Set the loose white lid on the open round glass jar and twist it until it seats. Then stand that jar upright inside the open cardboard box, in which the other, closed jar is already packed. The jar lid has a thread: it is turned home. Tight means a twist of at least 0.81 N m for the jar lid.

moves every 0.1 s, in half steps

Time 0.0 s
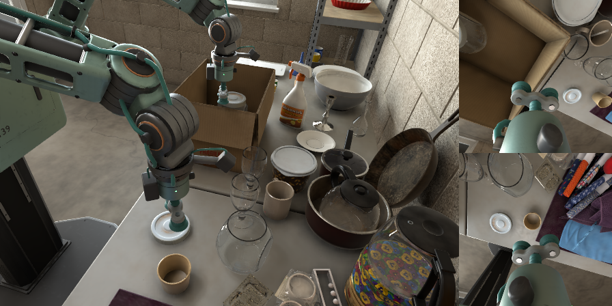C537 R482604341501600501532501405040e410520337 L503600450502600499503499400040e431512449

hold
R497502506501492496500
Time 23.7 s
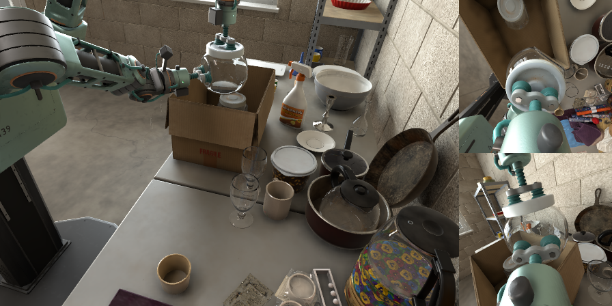C537 R490584453587500549549500413040e427540362 L502565460500600500564500424000e422501466

R471498476494498511500 L498496502
R459496460489500521500 L500496516
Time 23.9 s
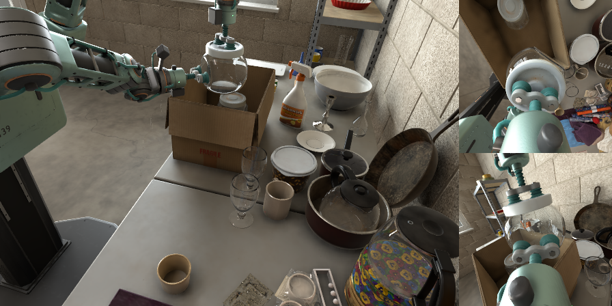C537 R487584450587504549549501413040e426539357 L502565460500600500564500423000e422501466

R451494447484500530500e487486434 L501498535
R450492439477500537500 L501506565
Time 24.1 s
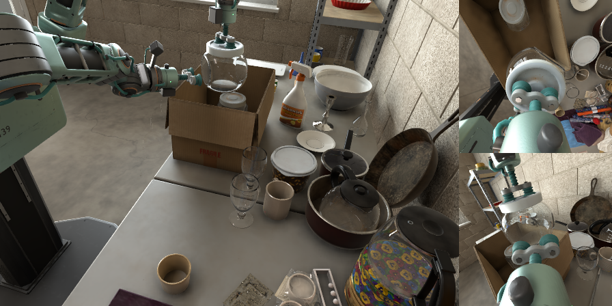C537 R483584446586513549549501413040e425538350 L502565463500600500564500423000e422501468

R456490437474502541500 L500524585
R466490441474502545500 L500562561e515506506
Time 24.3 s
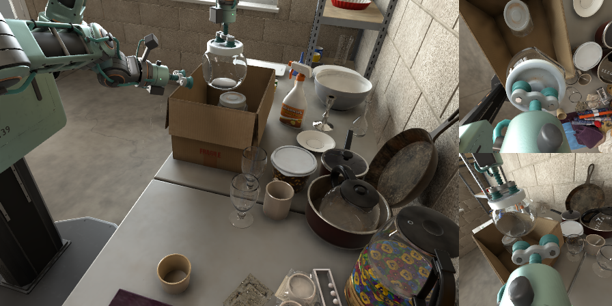C537 R477582437582534546549500413040e422534344 L502568473500600500564500424000e423502470

R473490444474502545500 L501596522
R479492447474504541500 L500610502
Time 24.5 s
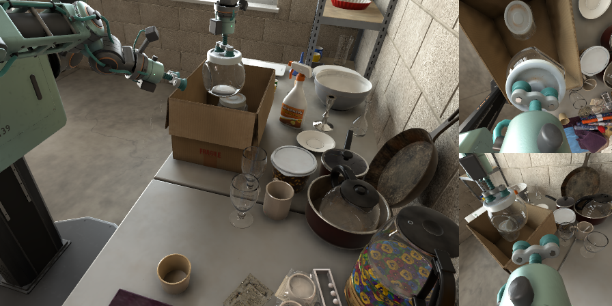C537 R473581431575551542549499413040e418529341 L502579477500600500564500424000e425503469

R482492453477502537500 L498612498
R485490464479502533500 L498612500
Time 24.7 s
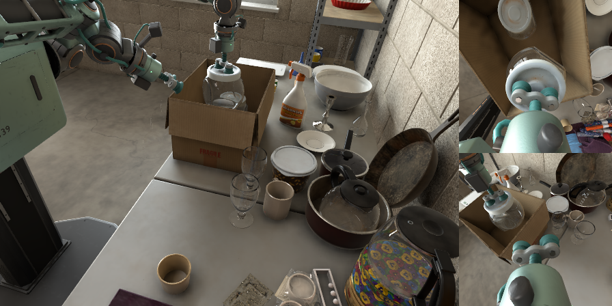C537 R472581426567565536548499413040e415525340 L502591476500600500564500423000e430506466

R488490472482502530500 L498612500
R493494477487502522500 L498612500
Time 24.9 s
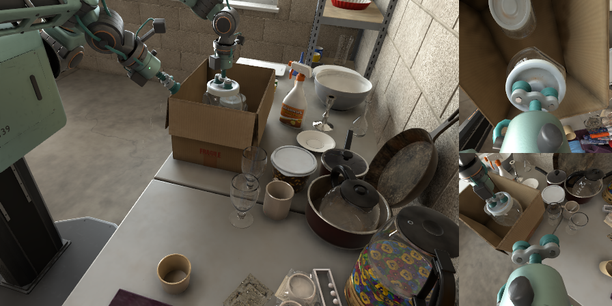C537 R470580423561572532548498412040e413523340 L502601476500600500564500423000e435511464

R495496481490500517500 L498610498
R496498487492500513500 L498598498
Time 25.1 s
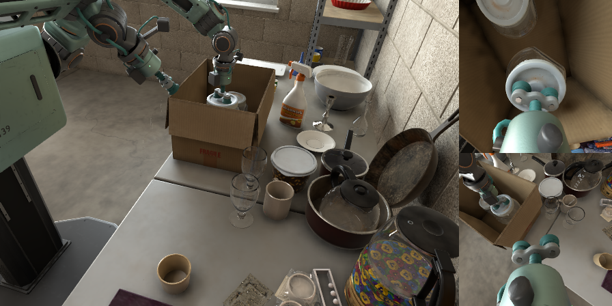C537 R470579420554579528548498412040e412522341 L502617476500600500564500423000e441516462

R497498492 L498584500
R498498498498500502500 L498558500
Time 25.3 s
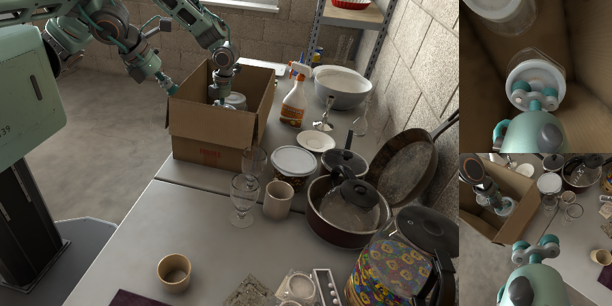C537 R470579419552581526548498412040e412521341 L502627476500600501564500423000e446521462

L498534500
L498520500
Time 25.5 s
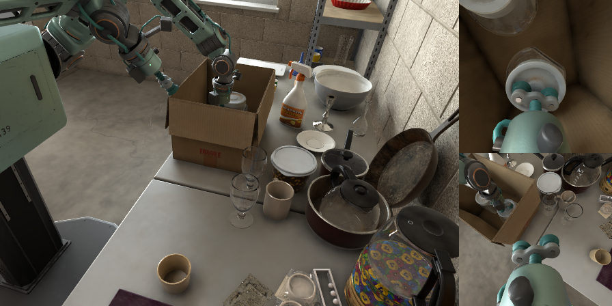C537 R470579419552582526548497412040e412521341 L502631476500600501564500423000e448524461

L498514500
L500510500
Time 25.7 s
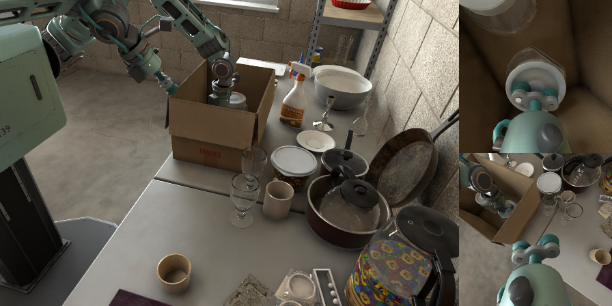C537 R469579419552582526548497412040e412521341 L502633476500600501564500423000e449525461

L500508500
L500508500
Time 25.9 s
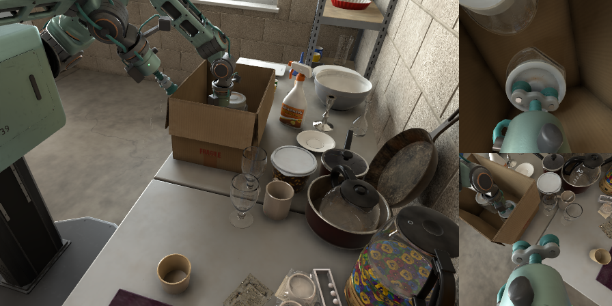C537 R469579419552581526548497412040e412521341 L502633476500600501564500423000e449525461

hold
hold
L500508500
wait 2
R504500501
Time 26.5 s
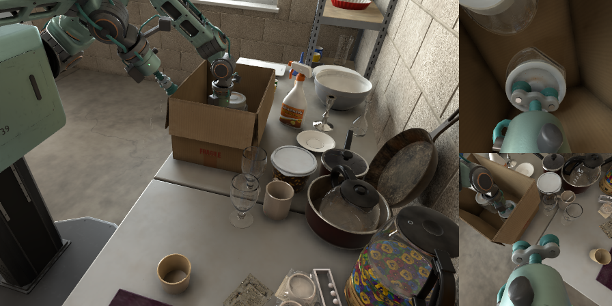C537 R469579419552581526548497412040e412521341 L502634476500600501564500423000e449525461

hold
hold
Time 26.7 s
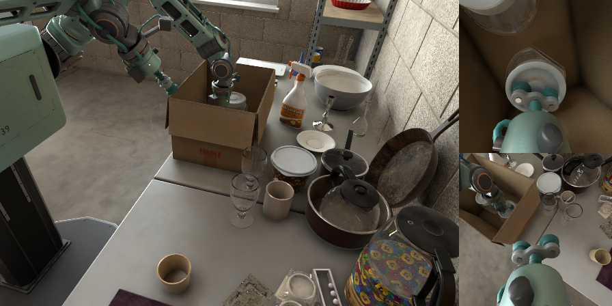C537 R469579419552581526548497412040e412521341 L502634476500600501564500423000e449525461

hold
L500510500498500502530
hold
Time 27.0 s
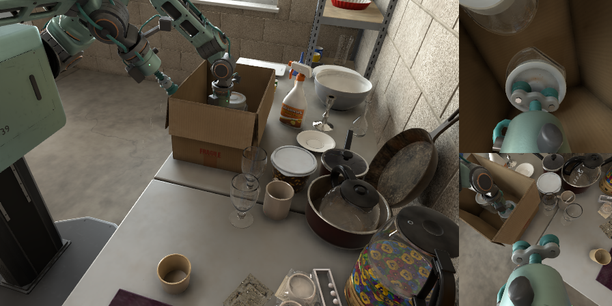C537 R469579419552581526548497412040e412521341 L502634476500600500564500423000e449525462

hold
hold
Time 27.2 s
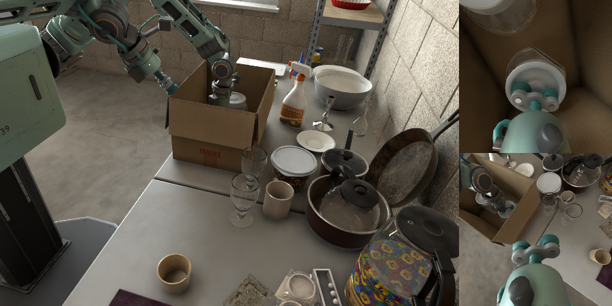C537 R469579419552581526548497412040e412521341 L502634476500600500564500423040e449526461

L500506500500500500500
hold
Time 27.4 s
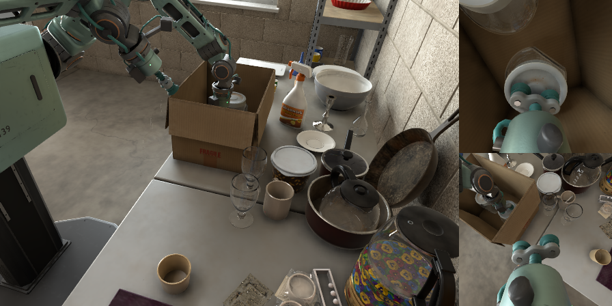C537 R470579419552582526548497412040e412521341 L502635476500600500564500423040e449526461

L500492500
L500478500
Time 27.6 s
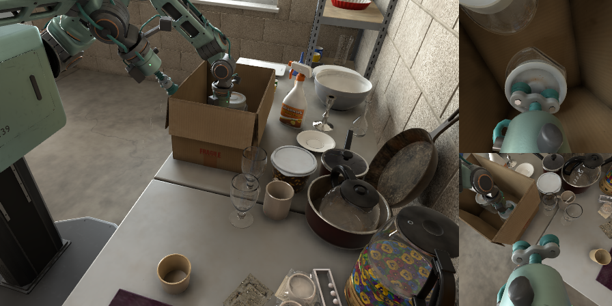C537 R470579419552582526548497412040e412521341 L502634476500600500564500423040e449525461

L500448500500500498500
R500500500 L498412500499500492500
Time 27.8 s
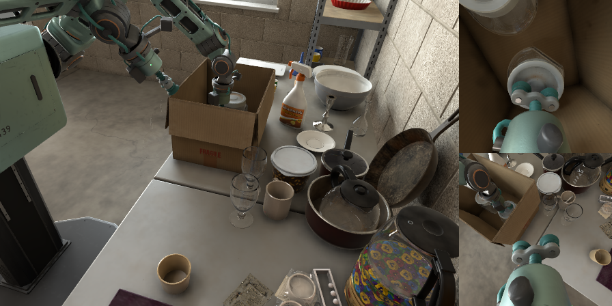C537 R470579419552582526548497412040e412521341 L502629476501600500564500423040e446522461

L494392499500500486500
L492386499501500480500e423430500
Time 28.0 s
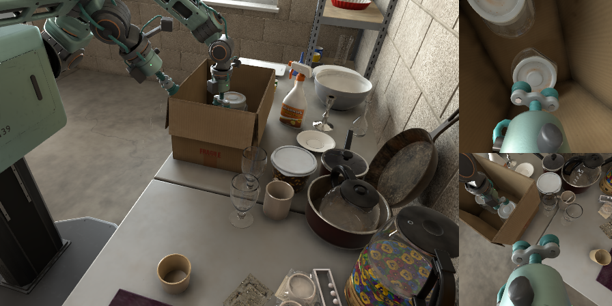C537 R470579419552582526548497412040e412521341 L502617476506600500564496423040e439515461

L486388500500500472500e407430497
L478394501497500461500e395434486
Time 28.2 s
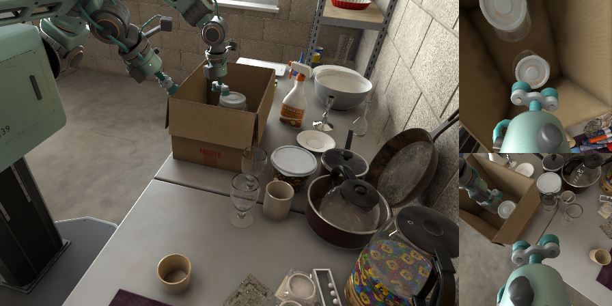C537 R470579419552582526548497412040e412521341 L500604476517599500563489423040e429507460

L470402500498500453500e386442478
L462420499499500449500
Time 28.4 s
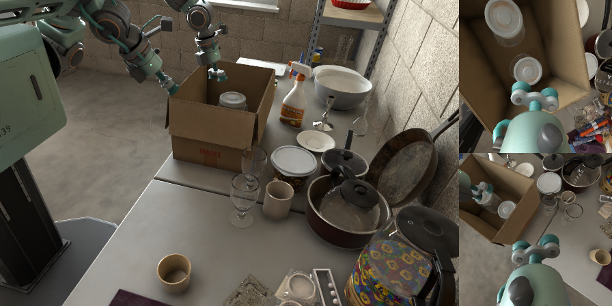C537 R470579419552582526548497412040e412521341 L497593476534594500560477424040e416500458

L464444501500500456500
L476470501500500470500
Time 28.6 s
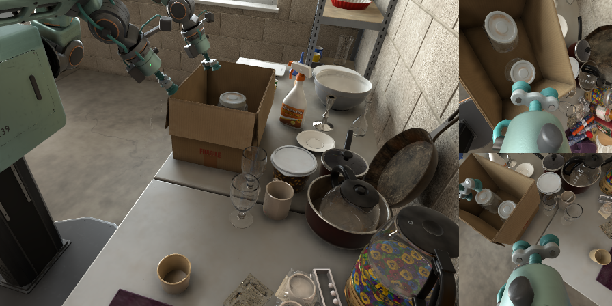C537 R469579419552581526548497412040e412521341 L492586476551586500555467424040e406497456

L490488501498500484500
L498496500499500494500
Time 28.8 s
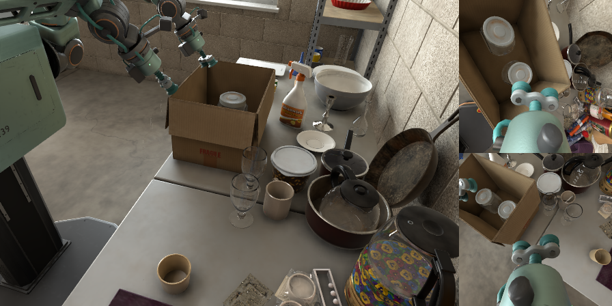C537 R470579419552582526548497412040e412521341 L491585476557582499553463424040e402496455

hold
hold
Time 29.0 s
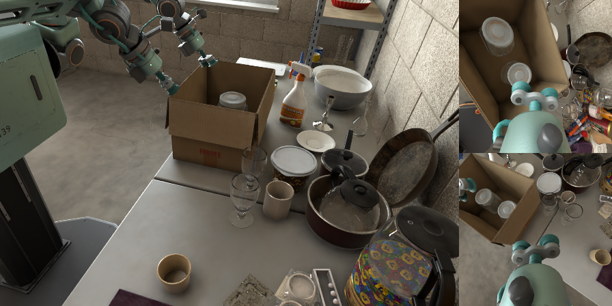C537 R470579419552582526548497412040e412521341 L491585476558582499553462424040e402496455

hold
hold
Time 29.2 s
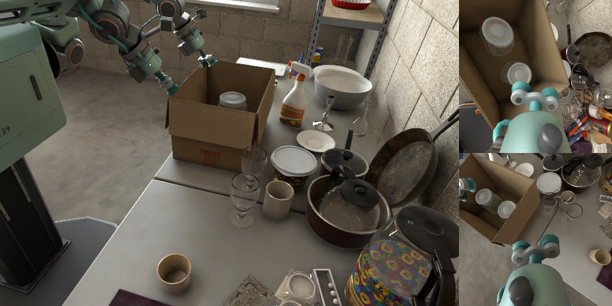C537 R470579419552582526548497412040e412521341 L491585476558582499553463424040e402496455

hold
hold
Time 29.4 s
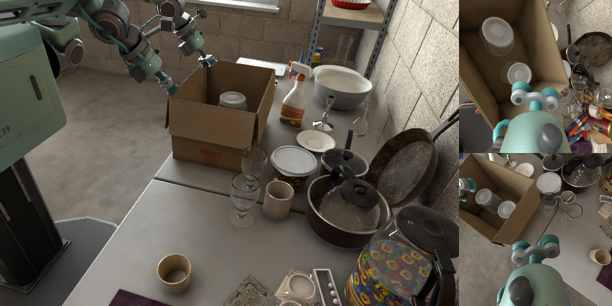C537 R470579419552582526548497412040e412521341 L491585476557582499553463424040e402496455

hold
hold
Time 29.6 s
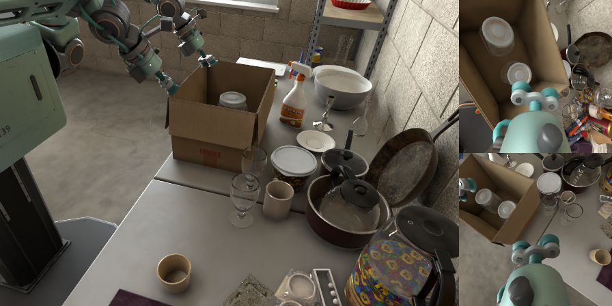C537 R470579419552582526548497412040e412521341 L491585476557582499553463424040e402496455

hold
hold
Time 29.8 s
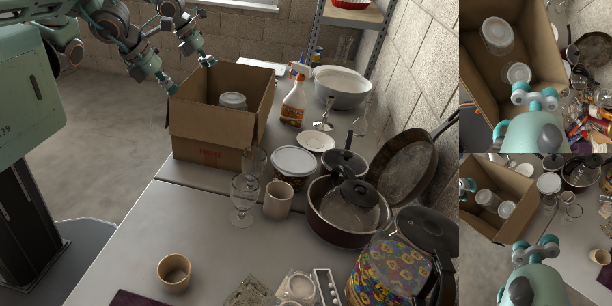C537 R470579419552582526548497412040e412521341 L491585476557582499553463424040e402496455

done
